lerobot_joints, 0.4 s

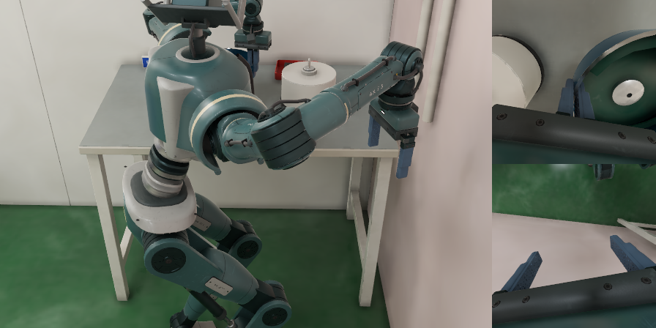R joints 4 119 16 113 124 -95 28, 331 -374 316, 0 0 -100, 0 100 0, 110. L joints 109 100 -100 124 93 -99 81, 297 431 157, 1 -1 -100, -83 56 -1, 4. Torso joints 294. Base. Camera -213 -1224 977, 23 79 -57, 96 -29 -2
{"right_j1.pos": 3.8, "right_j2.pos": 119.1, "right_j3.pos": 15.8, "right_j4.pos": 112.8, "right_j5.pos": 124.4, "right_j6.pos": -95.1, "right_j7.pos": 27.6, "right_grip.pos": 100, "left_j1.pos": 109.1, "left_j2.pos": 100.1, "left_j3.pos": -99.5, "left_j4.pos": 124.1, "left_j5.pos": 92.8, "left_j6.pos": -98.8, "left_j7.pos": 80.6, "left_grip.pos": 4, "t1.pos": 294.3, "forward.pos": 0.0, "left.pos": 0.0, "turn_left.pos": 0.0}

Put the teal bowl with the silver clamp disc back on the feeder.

{"right_j1.pos": 4.0, "right_j2.pos": 118.8, "right_j3.pos": 15.6, "right_j4.pos": 112.9, "right_j5.pos": 124.3, "right_j6.pos": -95.2, "right_j7.pos": 27.5, "right_grip.pos": 100, "left_j1.pos": 109.1, "left_j2.pos": 79.7, "left_j3.pos": -94.9, "left_j4.pos": 109.7, "left_j5.pos": 97.7, "left_j6.pos": -102.2, "left_j7.pos": 86.6, "left_grip.pos": 0, "t1.pos": 294.6, "forward.pos": 0.0, "left.pos": 0.0, "turn_left.pos": 0.0}
